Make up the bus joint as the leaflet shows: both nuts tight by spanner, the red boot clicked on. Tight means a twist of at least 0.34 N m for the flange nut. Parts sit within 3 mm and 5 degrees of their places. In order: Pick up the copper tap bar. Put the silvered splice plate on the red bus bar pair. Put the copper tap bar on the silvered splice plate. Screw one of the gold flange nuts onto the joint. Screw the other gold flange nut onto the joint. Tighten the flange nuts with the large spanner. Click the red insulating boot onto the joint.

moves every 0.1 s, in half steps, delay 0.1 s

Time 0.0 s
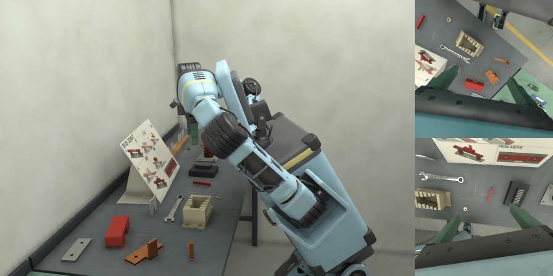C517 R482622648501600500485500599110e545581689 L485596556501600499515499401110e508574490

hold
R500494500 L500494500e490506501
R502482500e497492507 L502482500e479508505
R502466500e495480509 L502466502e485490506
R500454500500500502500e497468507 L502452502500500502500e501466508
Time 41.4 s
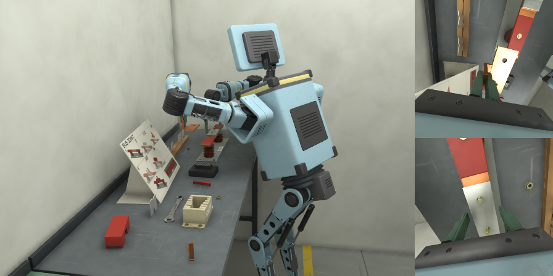C517 R505659780500600500402500522067e569595822 L467625727500600500597500475008e464583651

R503454504 L538508541
R510452525e520470511 L560512562
R520464552500500500491 L570516575500498498500
R528470579 L575516582e499472591
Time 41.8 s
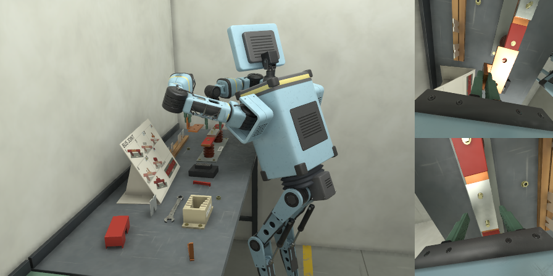C517 R505652782500600500402500522067e571592823 L474628735500600500597500475008e463581659

R534478596500500500481 L577518582e506472598
R535480602 L577518582500498500500e511478603
R537480602500500500491 L577520582e516486607
R535478602 L577518582e524486606
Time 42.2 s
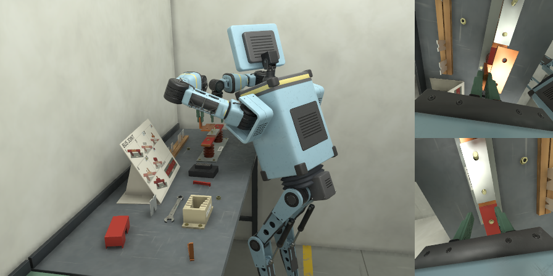C517 R512647801500600500402500522047e583590832 L490633752500600500597500477008e464575679

R535480602 L575518582500498498500e529490603
R534480596 L572516578e532496596
R531482586 L565514571e535500588
R524486567 L548510554
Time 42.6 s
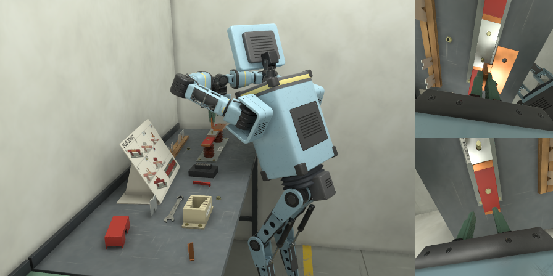C517 R520642822500600500402500522038e595590839 L506638769500600499598500478008e469574701

R515492544 L532506536
R507496519 L515500518
hold
hold
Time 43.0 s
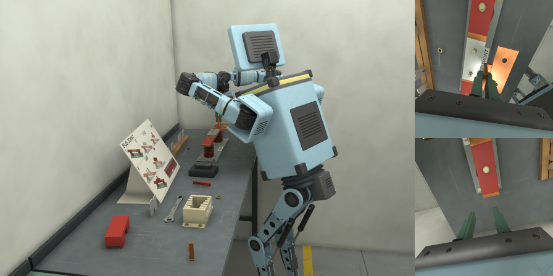C517 R523640833500600500402500522038e600590841 L514640778500600500598500478008e474574712

R500500500 L500496498
hold
hold
hold
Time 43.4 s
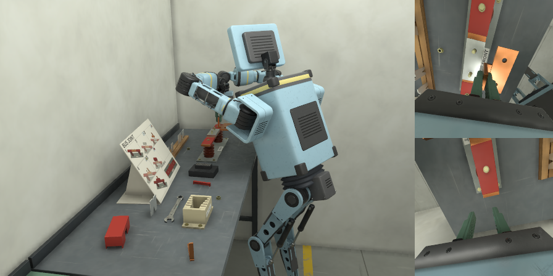C517 R523640833500600500402500522038e600590841 L514640778500600500598500478008e474574712

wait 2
L478494503
L455494509
L439494511502498498500
L437496511
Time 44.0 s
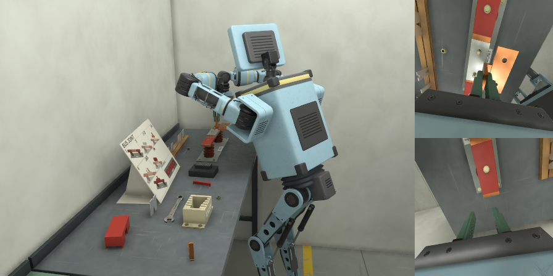C517 R524640833500600500402500522038e600590841 L509639779500600500598500478008e473575711

L441494511
L451496509
L469502507
L486508502
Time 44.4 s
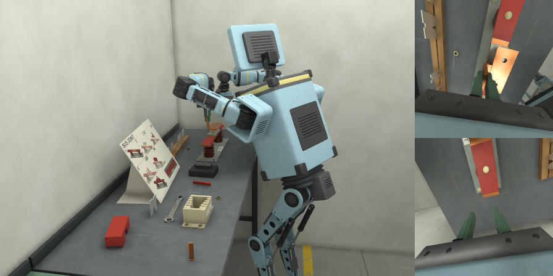C517 R523640833500600500402500522038e600590841 L497639781501600500598500479008e470578708

L498506500
hold
hold
hold
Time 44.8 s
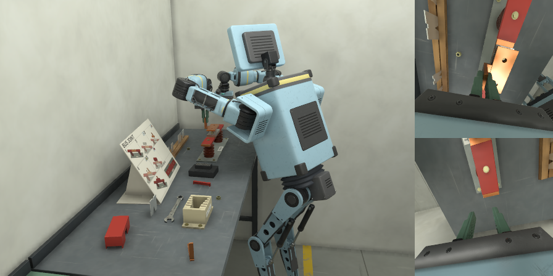C517 R523640833500600500402500522038e600590841 L495641782500600501598500479008e470579708

L502498500
L502502502
L502506502
L500506500
L500506498
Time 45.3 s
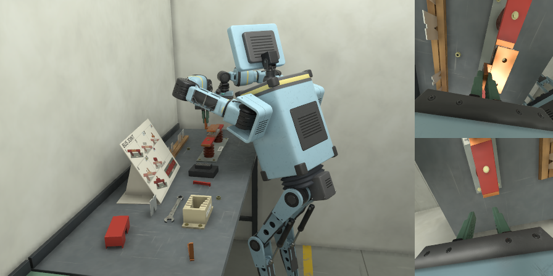C517 R523640833500600500402500522038e600590841 L495642782500600501598500479008e470580708

L500506498
L502506500e503498504
L502506500
L502504500
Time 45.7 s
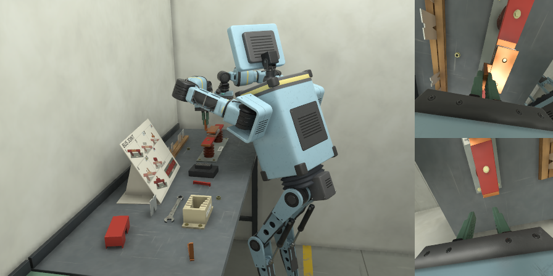C517 R523640833500600500402500522038e600590841 L495645782500600501598500479008e470580708

R500498500500500502500 L502504500
L502504498
L502506498
L502504500
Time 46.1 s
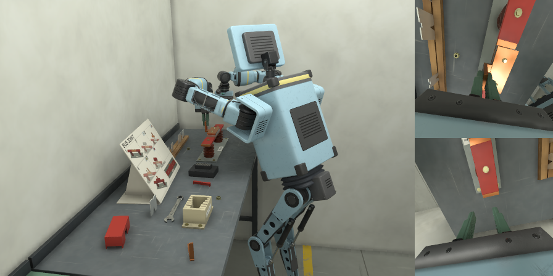C517 R523640833500600500402500522038e600590841 L495646782500600501598500479008e470581709

hold
hold
hold
L500496500500500498500
hold
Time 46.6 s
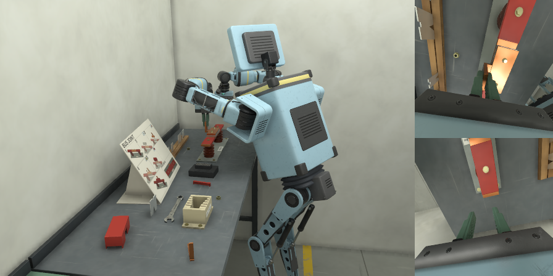C517 R523640833500600500402500522038e600590841 L495647782500600500598500478008e470581709

hold
hold
L500500500500500500517
hold
L500500500500500500500
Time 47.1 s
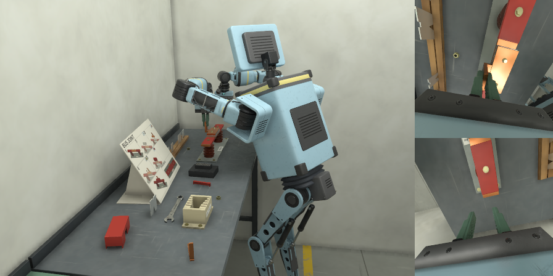C517 R523640833500600500402500522038e600590841 L495647782500600500598499478009e470581709

hold
hold
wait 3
L500500500502500500500
hold
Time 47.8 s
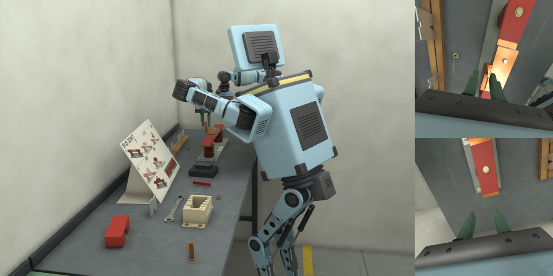C517 R523640833500600500402500522038e600590841 L495647782500600500598500478025e470581709

hold
L500480500
L500458500
L492444501500490500500
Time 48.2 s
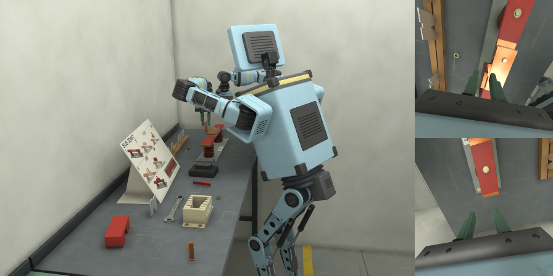C517 R523640833500600500402500522038e600590841 L495644782501600501598500478025e470581709

L480444501500478500504
L452454503500460500500
L428472507500444500505
L418508508498436500500
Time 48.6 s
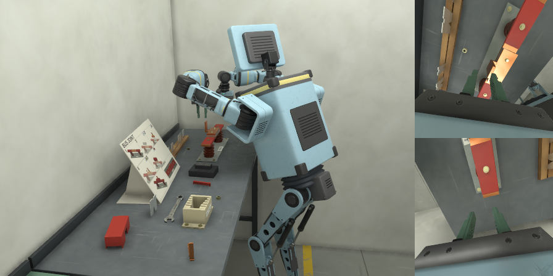C517 R523640833500600500402500522038e600590841 L488633783500600501600500500034e471576707

L425540509500436500504e494514501
L440566507500434500500
L456576504500430500500
L466590503500430500500
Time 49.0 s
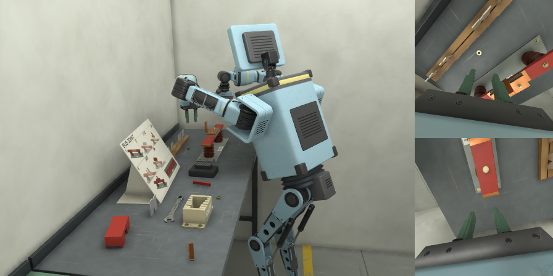C517 R523640833500600500402500522038e600590841 L474643784500600500588499547038e469579707

L470596504500432500500
L474592504500440500500
L480580503500450500500
L488570500500470500500e499524510
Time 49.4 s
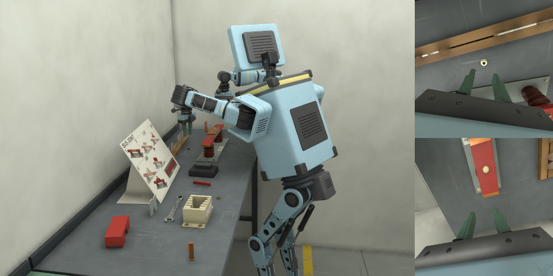C517 R523640833500600500402500522038e600590841 L467662785501600500557500582038e467588709

L494562501e500526512
L498550500e499524508
L500540500
L500524500
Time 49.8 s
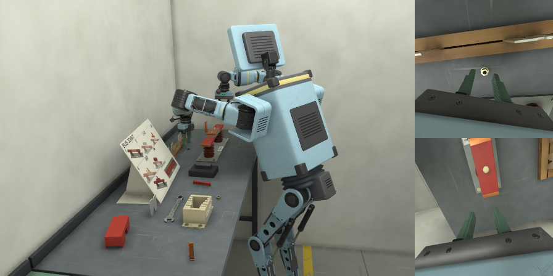C517 R523640833500600500402499522038e600590841 L466675785500600500549500587038e467594712

hold
hold
hold
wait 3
L506508501500500500491
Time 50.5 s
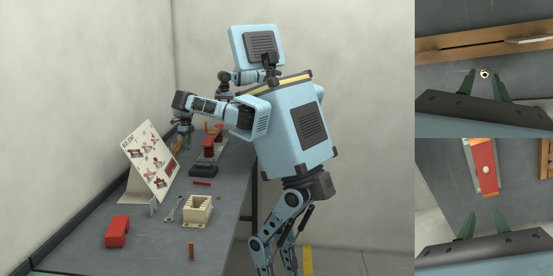C517 R523640833500600500402500522038e600590841 L466677785500600500549500587038e467595712

L512516500
L510522501
L504520501500500502500
L500514500
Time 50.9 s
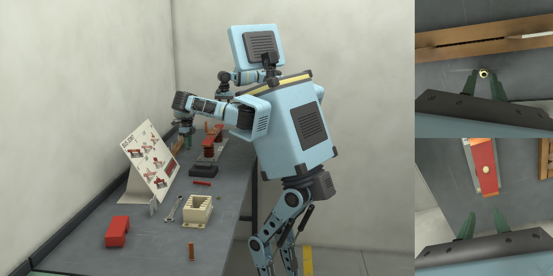C517 R523640833500600500402500522038e600590841 L468679785500600500549500587029e467596713

hold
hold
hold
hold
L500502500500498500500
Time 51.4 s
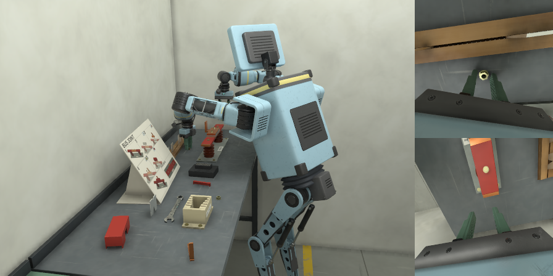C517 R523640833500600500402500522038e600590841 L468681785500600500549500587029e467597713

L500502500500498500485
L500502500
hold
hold
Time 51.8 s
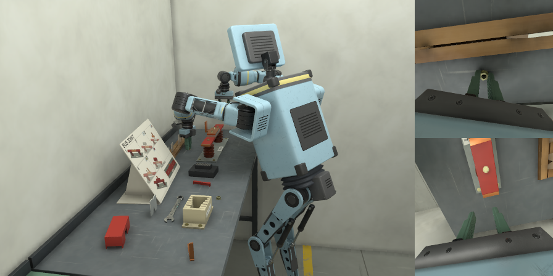C517 R523640833500600500402500522038e600590841 L468681785500600500548500587016e467597713

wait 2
R489488510 L500480500
R479474519 L502458500500498500500
R466458529 L508438501500492500500
R461454536 L516432502500484500500
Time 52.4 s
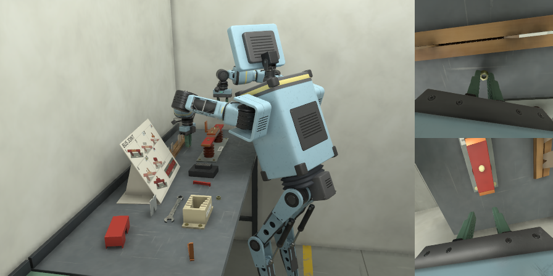C517 R520637836500600500402500522038e598589840 L468676785500600500547500588016e467595712

R461454538 L525418504500476500500
R466458533 L531408504500472498500
R473468524 L533400503500470498500
R482478517 L535400503500468500500e522438499
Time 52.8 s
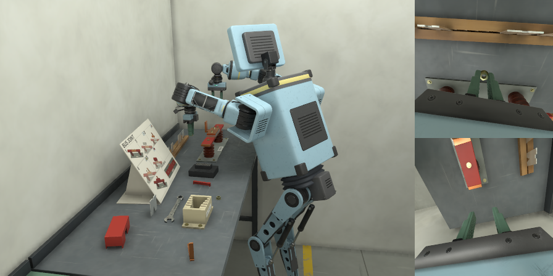C517 R513627843500600500402500522038e589586835 L474658786500600500531500595016e469585711

R491490509 L539402504500466500500
L547408505500464500500
R500500502 L562422507500464498500
L578442509500466498500
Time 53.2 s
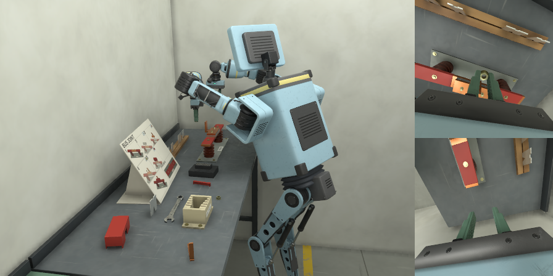C517 R511625845500600500402500522038e586585833 L483637787499600501506499600016e474573710

L590478509500466500500
L595510510500468500500
L580538508500470498500
L562552507500474498500
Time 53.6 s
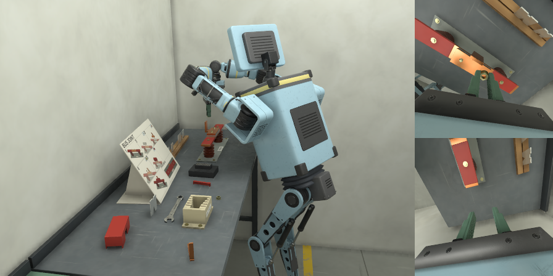C517 R511625845500600500402500522038e586585833 L502635789499600500481500598016e481566714

L541550504500480498500e516502524
L525536502500486500500
L512518500
hold
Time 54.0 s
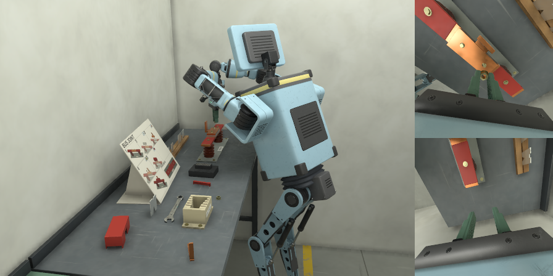C517 R511625845500600500402500522038e586585833 L510644789499600500468500595016e484566719

hold
hold
hold
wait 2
L498502500
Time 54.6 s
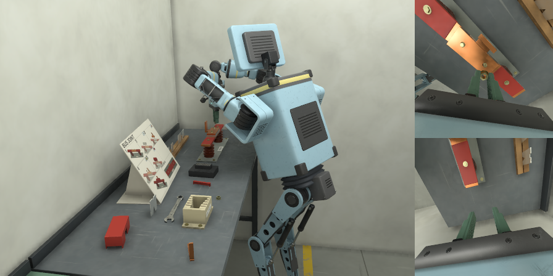C517 R511625845500600500402500522038e586585833 L510644789500600500468500595016e484566719

L496506501
L494508499
L494510499
L494510499
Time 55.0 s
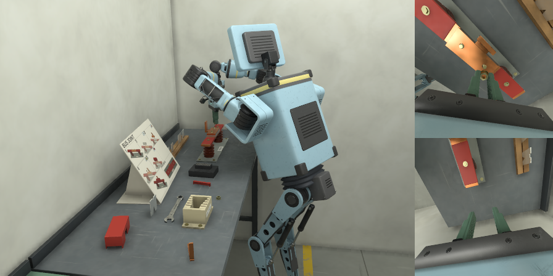C517 R511625845500600500402500522038e586585833 L509645789500600500468500595016e484567719

L496510499
L495508497
L493508497
L494510499
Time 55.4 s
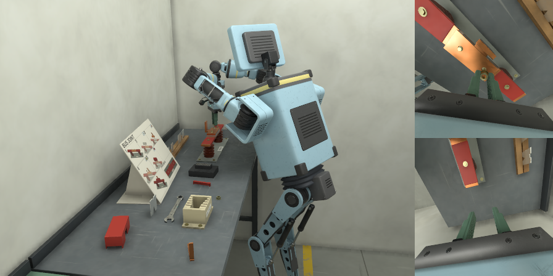C517 R511625845500600500402500522038e586585833 L508647789500600500468500595016e483568719

L496510501
L498510500
L500508500
L500510498
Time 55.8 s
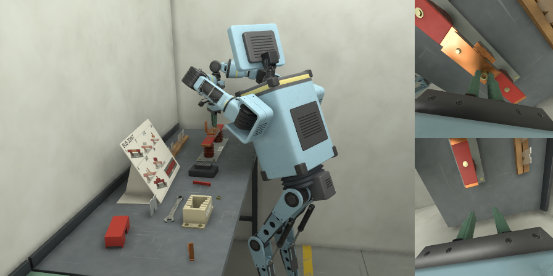C517 R511625845500600500402500522038e586585833 L507649789500600500468500595016e483569719

L500510500
L500510500
L500500500
hold
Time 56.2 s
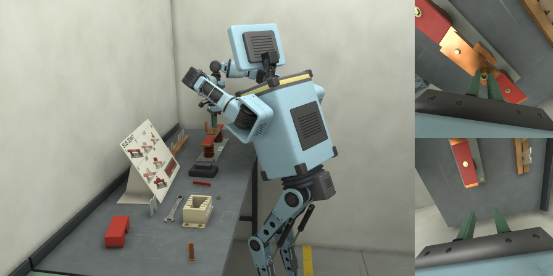C517 R511625845500600500402500522038e586585833 L507650789500600500468499595016e482569720

hold
hold
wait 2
L500502500500548500500
L500504500500594500500
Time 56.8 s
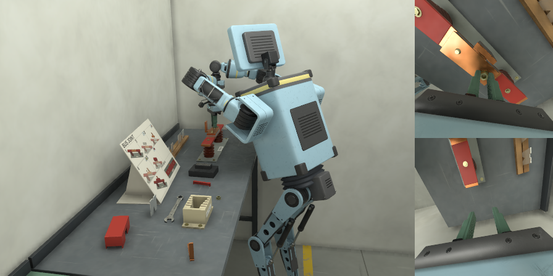C517 R511625845500600500402500522038e586585833 L507650789500600500468500595016e482569720

L500504500500614500500
L500504500500616500500
L500504500500618500500
L500504498500618500500e488522498
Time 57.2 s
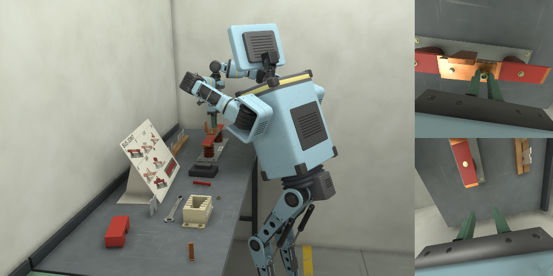C517 R511625845500600500402500522038e586585833 L507650789500600500542500591016e478575719

L498504498500616500500
L498504498500616502500
L498504498500618502500
L498504498500618500500
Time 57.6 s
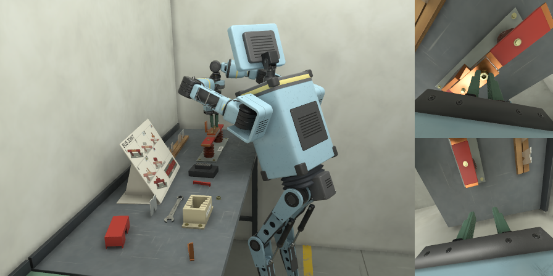C517 R511625845500600500402500522038e586585833 L507650789500600500596500528017e476580719

L498504498500616500500
L498504498500616500500e494518501
L498504498500618502500
L498504498500618502500
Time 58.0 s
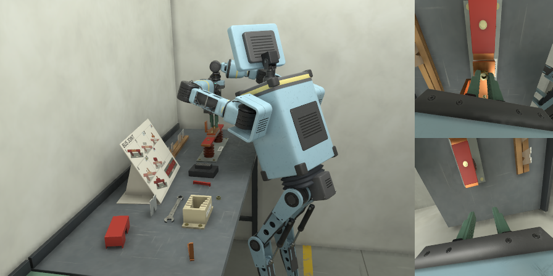C517 R511625845500600500402500522038e586585833 L507650789501600500584499446016e474585719

L498504498498616500500
L498504498498616500500
L498504498500618502500e498510502
L498504500500616502500
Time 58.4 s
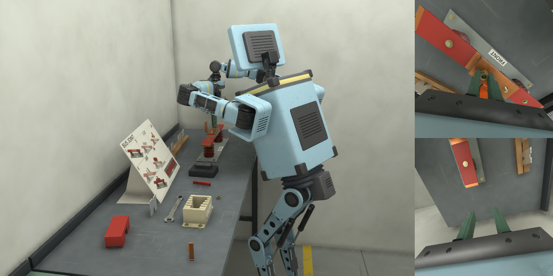C517 R511625845500600500402500522038e586585833 L507650789501600499514499401016e473589719

L498504500498616502500
L498504500498616500500
L498504500500618500500
L498504500500618500500
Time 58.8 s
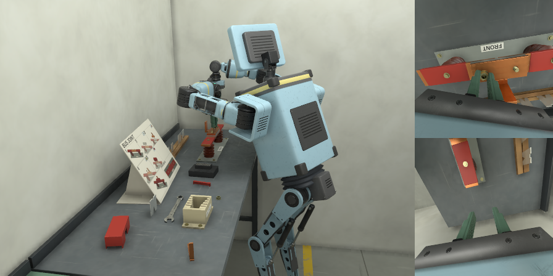C517 R511625845500600500402500522038e586585833 L507650789500600499435499424017e473592720

L498504500500616502500e498508500
L498504500500608502500
L498500500500570500500
L498496500500528500500
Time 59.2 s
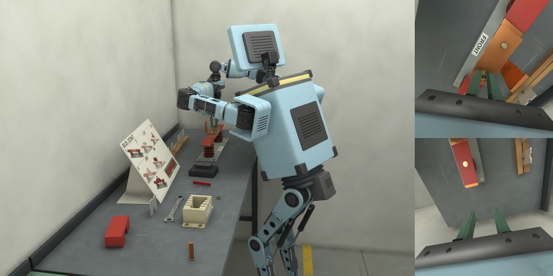C517 R511625845500600500402500522038e586585833 L507651789500600500400500497017e472594719

L498494500
hold
hold
L500500500500500500500
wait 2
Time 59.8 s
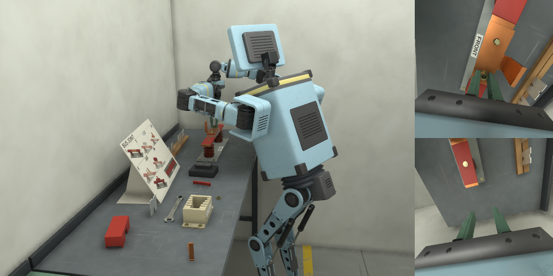C517 R511625845500600500402500522038e586585833 L507651789500600500400500510016e472595719

hold
L500500500500500500510
hold
hold
hold
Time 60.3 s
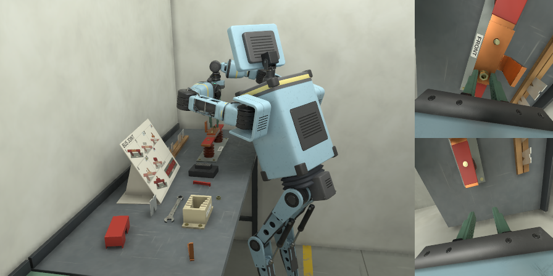C517 R511625845500600500402500522038e586585833 L507650789500600500400500510026e472595719

L500500500500482500500
L498498500500440500500
L498496500500402500500
L500496500500386500500e502486498
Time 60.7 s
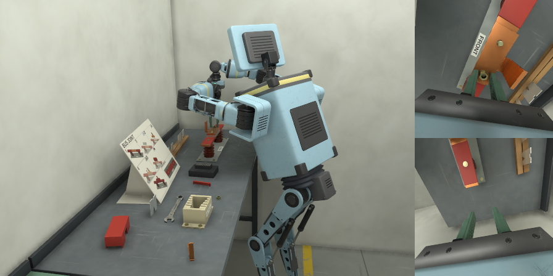C517 R511625845500600500402500522038e586585833 L507650789500600500400500491026e472594719

L500500500500382498500
L500500500500382498500e502486498
L500500500500382500500
L500500500500382500500
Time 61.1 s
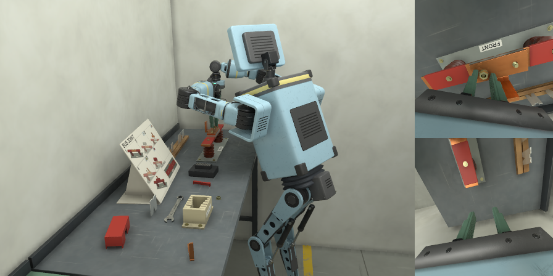C517 R511625845500600500402500522038e586585833 L507650789501600500441500419026e472592719

L500500500500382500500e504482497
L500500500500380500500
L500500500500382500500
L500502500500382500500e506482501
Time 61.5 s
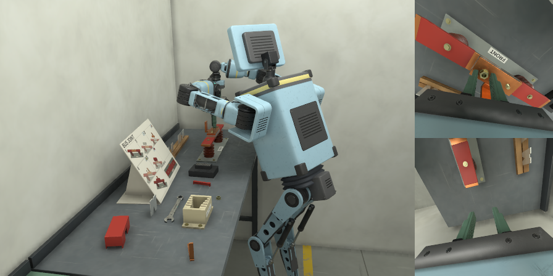C517 R511625845500600500402500522038e586585833 L507650789500600500524500403026e473588719

L500500500502382500500
L502500500502380500500
L500500498500380498500e506478497
L500500500500382498500
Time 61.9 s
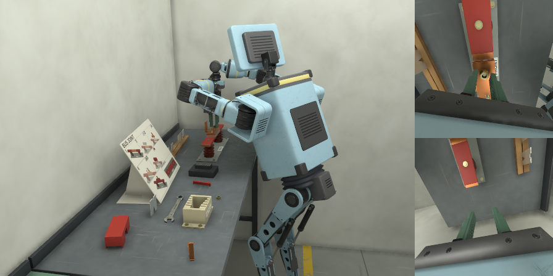C517 R511625845500600500402500522038e586585833 L507650789500600500590500456026e474584719

L500500500500382500500
L500500500500382500500
L500500500500382500500e512474500
L500500500500380500500
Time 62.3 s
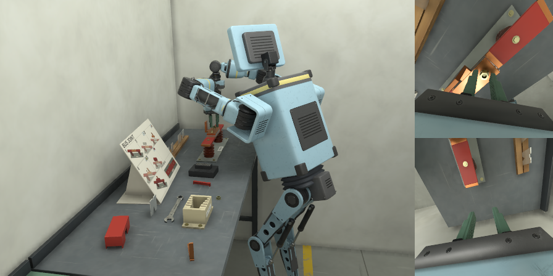C517 R511625845500600500402500522038e586585833 L507650789500600500591500541026e476580719

L502500500500382498500
L500500500500382498500e516470500
L500500500500382500500
L500498502500382500500
